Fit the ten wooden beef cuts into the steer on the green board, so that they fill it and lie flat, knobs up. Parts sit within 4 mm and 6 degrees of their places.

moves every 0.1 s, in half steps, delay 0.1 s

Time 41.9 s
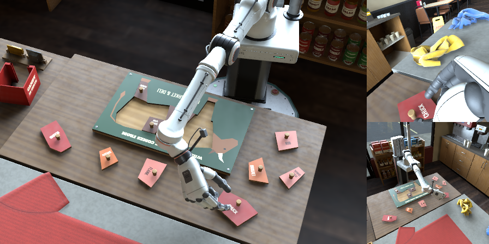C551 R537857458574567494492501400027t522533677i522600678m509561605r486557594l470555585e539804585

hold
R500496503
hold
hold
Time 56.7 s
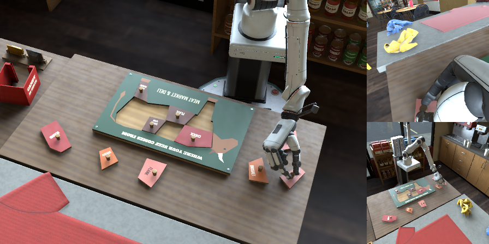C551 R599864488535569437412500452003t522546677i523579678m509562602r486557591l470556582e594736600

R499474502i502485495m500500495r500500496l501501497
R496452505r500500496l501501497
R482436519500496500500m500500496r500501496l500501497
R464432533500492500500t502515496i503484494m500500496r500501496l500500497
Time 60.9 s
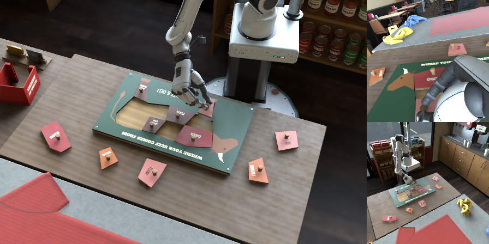C551 R522857563562569463449500414004t521547677i523579679m509564589r485561579l469560572e537725639

R500510500
R502510501500502500500
R502508501
R502508501
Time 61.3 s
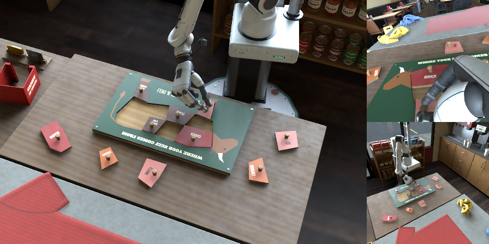C551 R522860563561570462447500415004t521547677i523579679m509564589r485561579l469560572e536726638

R502508504
R503508505
R504506508
R503504505
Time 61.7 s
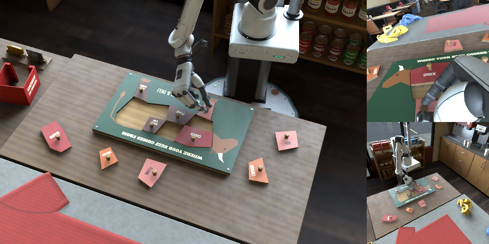C551 R522862564561570462446500416004t521547677i523579679m509564589r485561579l469560572e534727638

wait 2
Rt501508498i501492498
R502498501t499500500i500499500
Rt500499500i500501500
R502494501t500498500i500501500
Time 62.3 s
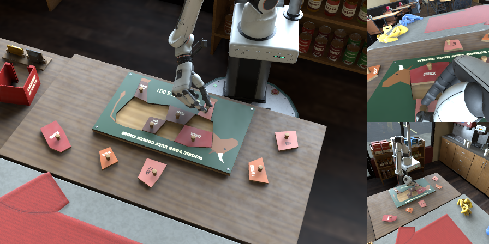C551 R522862564560570462446500416006t521546677i523580679m509564589r485561579l469560572e534727638

R500474500t501498500i500502500
R501456496t501498500i500503500
R520458467500502500500t500493500i498511499m500499506r500498505l501497503
R543472434500504500500t500488500i499516499l500498504
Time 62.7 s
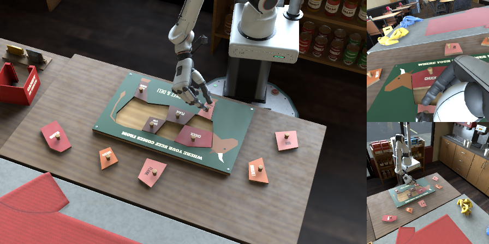C551 R522856563560570461446500416009t522543677i523583679m509564589r485561580l469560572e538724640

R557486414500506500500t500488499i499516499m500498511r500498510l501497508
R561496413500506500500t500493500m499500506r500498507l501499505
R562500411500508500500t500499500m499501506r500500505l501499503
R562500411499508502500m500500503r500500503l500500502
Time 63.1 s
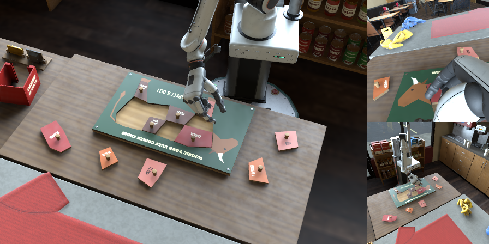C551 R534854545559570460443501418029t522531677i522600678m509562599r486558590l469556580e547722634

R562500411499508502500m500500503r500500503l500500502
R561500413499508502500m500500503l500500502
R559500411497508500500m500500503r500499502l501500502
R560500410497508500500m500500503l501500502
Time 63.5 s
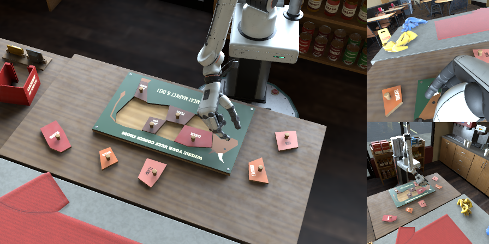C551 R548854525557570457439500421028t522532677i522601678m509562603r486558593l469556582e555723624

R558502413500508500500
R554506420500508500500l501499502
R546512437499508502500
R534516453
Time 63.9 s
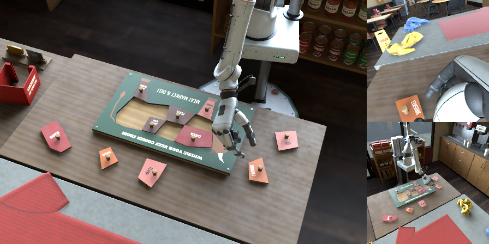C551 R560855507555570454436501424028t522532677i522601678m509562605r486557594l470556584e562726615

R516514474
R503510490
hold
hold
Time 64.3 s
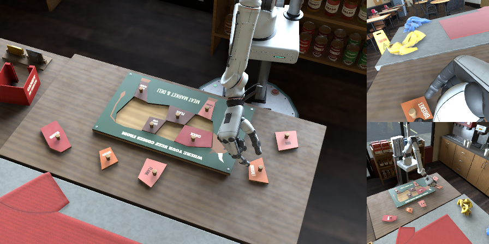C551 R563858501554570453434500425028t522532677i522601678m509562605r486557594l470555585e564729610

hold
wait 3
R499496502
hold
hold
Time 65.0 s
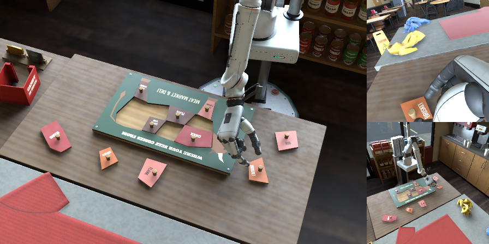C551 R563857501554570453434500425028t522532677i522601678m509562605r486557594l470555585e564729610

R500498503
hold
R507502498t500506500i500496500
R520508486
R529516478
R531522479t499505500i499496500
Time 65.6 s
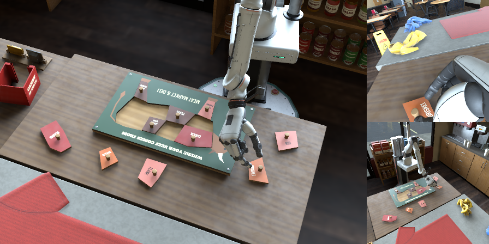C551 R566859499554570453434500425021t522537677i522598678m509562605r486557594l470555585e565730608

R522524487
R513518490t500505500i500496500
R505510497t500505500i500495500
Ri500495500
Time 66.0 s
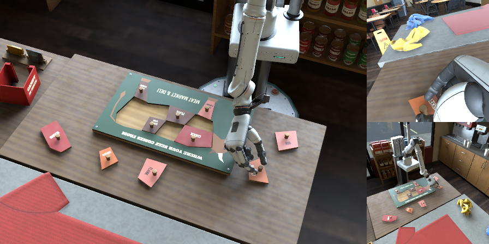C551 R570864495554570453434500425015t521542677i522594678m509562605r486557594l470555585e567734603

Rt500504500i500495500
Rt500505500i500495500
R500498500i500495500
Rt500505500i501495500
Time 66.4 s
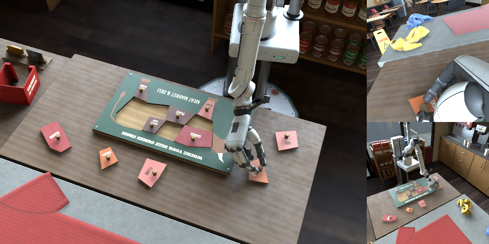C551 R570864496554570453434500425006t522548677i522588678m509562605r486557594l470555585e567734603

Rt500505500i501495500
Rt500501500i500499500
Rt500505498i500494498m500500499r500500499l500500499
R500486503t501511496i502489496m500499495r500500496l500500496
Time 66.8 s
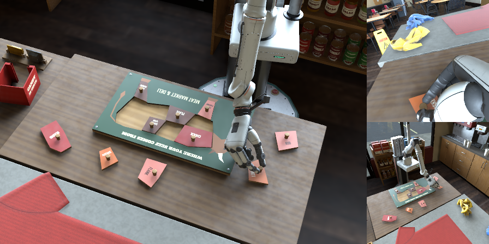C551 R570864495554570453434500425003t522550677i522586679m509562605r486557594l470555585e567734603

R500462503500502500500t501515495i502485495l501500496
R494442508500508500500m500500495r500500496l501501496
R485436518500518500500t501515495m500500495r500500496l501501496
R481446526500524500500r500501496
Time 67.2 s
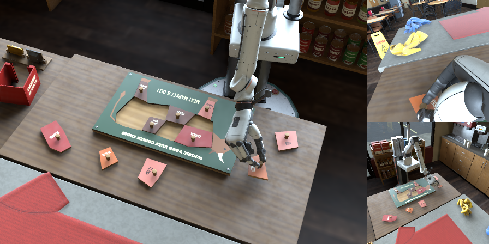C551 R569855496552569450431500428000t522551676i522584678m509562600r486557589l470556580e568730608

R478466529500528500500m500500496r500501496l501501497
R478484529500528500500m500500496r500501496l500501497
R478492529500528500500
R478496529502530501500m500500496r500501496l500501497
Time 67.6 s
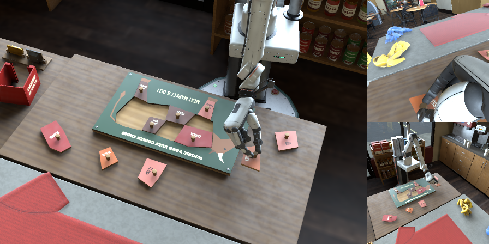C551 R564849502541569441418500443000t522552676i522584678m509562595r486557584l470557576e573723617

R478498529500530503500m500500496l500501497
R477500530499530502500
R474502531500532500500m500501497r499502498l500501498
R474502531502534501500
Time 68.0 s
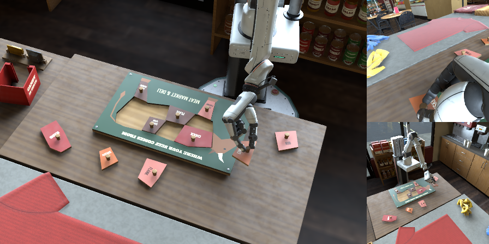C551 R559848508527569433407500463000t522552676i522584678m509562591r486558581l469558573e576721620

R474502533502534501500
R474500533502536501500m500501500r500502499
R472500534502536501500
R472500534502538501500
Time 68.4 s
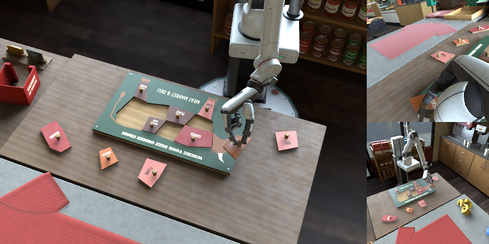C551 R552848514509569429401500488001t522552676i522584678m509564589r486560579l469559572e580720621

R472500534499538502500
R472500534499538502500
R472502534502538501500
R472502534502540501500
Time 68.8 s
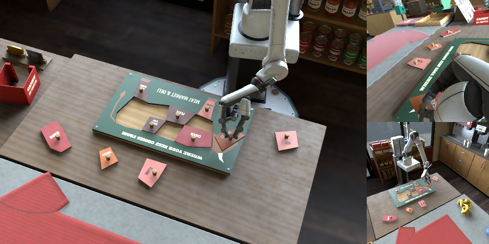C551 R545848521489569428401501515001t522552676i522584678m509564589r486561579l469559572e583720620

R473502532502540501500
R471500531502540501500
R470500532502538501500
R470500532502538501500
